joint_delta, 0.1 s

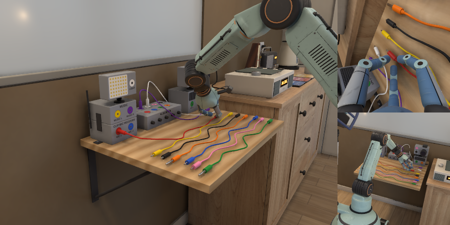R joints 6 22 94 -53 57 -64, 530 -223 30, 3 -69 -72, -1 72 -69, 18, tips 0 -17 147, 15 8 147, -15 8 146. Torso joints 21. Base. Camera 17 776 348, 58 -77 -28, -80 -60 0

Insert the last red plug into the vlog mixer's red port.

R506516497492494504499t500500500i500500500m499500501 B500500500
